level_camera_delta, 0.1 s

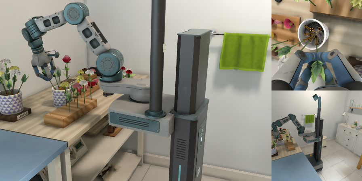R -472 415 1500, 14 94 30, -82 28 -50, 0, tips 0 -7 157, 9 0 157, 0 10 158, -8 0 157. Base. Camera 1385, 0 31 95, 100 -1 0

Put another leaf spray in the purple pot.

R490506504500500500500t500519488i472502479m500464472r525502482 B500500500
